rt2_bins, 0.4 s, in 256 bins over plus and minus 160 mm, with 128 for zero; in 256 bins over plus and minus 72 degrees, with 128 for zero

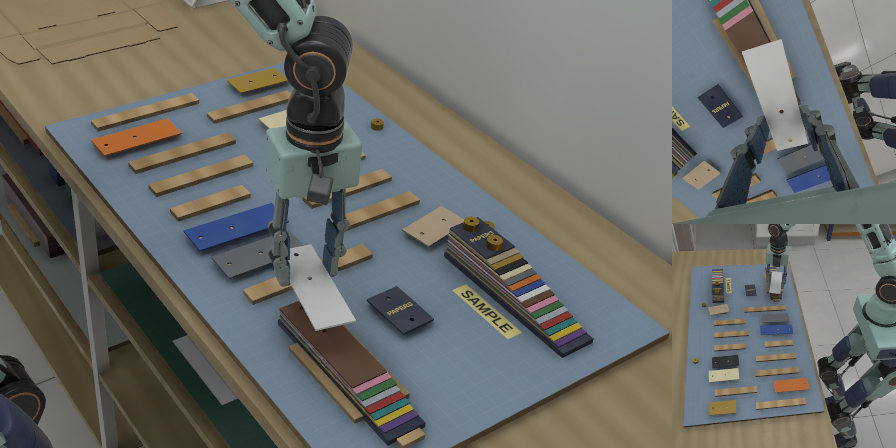R 401 -307 107, 0 1 -100, -98 22 1, 49. Base. Camera -142 -1113 894, 47 65 -60, 83 -55 5

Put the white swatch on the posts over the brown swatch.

0 124 100 120 128 128 147 171 128 128 128
